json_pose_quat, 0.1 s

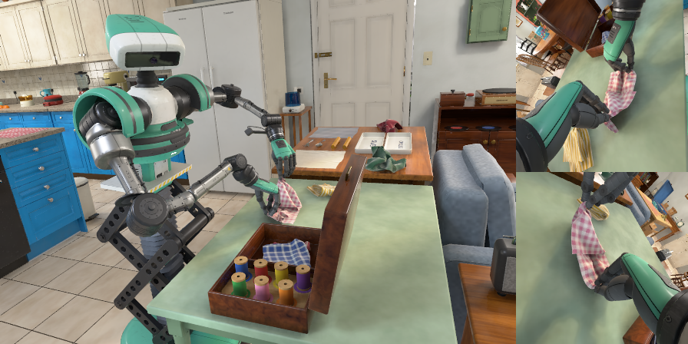R 393 73 38, 1 -1 -100, 75 66 0, 0, tips 15 39 125, 21 51 126, 4 49 126, -13 47 122, -28 49 109. L 395 232 108, 0 0 -100, -64 77 0, 0, tips 13 -38 126, 21 -50 125, 4 -45 124, -12 -47 121, -27 -49 109. Base. Camera 810 -987 564, -37 87 -32, 93 36 -9
{"right": {"position": [0.393, 0.073, 0.038], "rotation": [0.004, 0.412, 0.911, -0.002], "gripper": 0.000, "thumb": [0.015, 0.039, 0.125], "index": [0.021, 0.051, 0.126], "middle": [0.004, 0.049, 0.126], "ring": [-0.013, 0.047, 0.122], "little": [-0.028, 0.049, 0.109]}, "left": {"position": [0.395, 0.232, 0.108], "rotation": [0.001, -0.341, 0.940, 0.001], "gripper": 0.000, "thumb": [0.013, -0.038, 0.126], "index": [0.021, -0.050, 0.125], "middle": [0.004, -0.045, 0.124], "ring": [-0.012, -0.047, 0.121], "little": [-0.027, -0.049, 0.109]}, "base": [0.000, 0.000, 0.000]}

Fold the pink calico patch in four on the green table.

{"right": {"position": [0.393, 0.071, 0.050], "rotation": [0.001, 0.424, 0.906, -0.004], "thumb": [0.016, 0.054, 0.120], "index": [0.020, 0.042, 0.123], "middle": [0.004, 0.046, 0.124], "ring": [-0.013, 0.048, 0.122]}, "left": {"thumb": [0.016, -0.055, 0.120], "index": [0.020, -0.041, 0.122], "middle": [0.004, -0.044, 0.123], "little": [-0.027, -0.050, 0.109]}}
